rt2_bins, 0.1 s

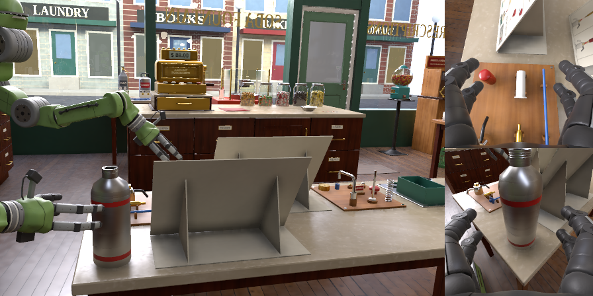R 445 -303 160, 48 84 -24, 87 -50 0, 114, tips 18 -65 147, 18 65 147, -18 65 147, -18 -65 147. L 621 155 181, 69 15 -70, 22 -98 0, 108, tips 19 62 147, 18 -62 147, -18 -62 146, -18 62 146. Base. Camera 737 -1151 493, 4 98 -21, 100 -3 3

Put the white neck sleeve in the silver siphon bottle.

0 133 135 122 128 128 128 24 128 128 128 128 128 128 128 128 128 128 128 128 125 125 114 128 128 128 81 128 128 128 128 129 128 128 129 128 128 127 128 128 128 128
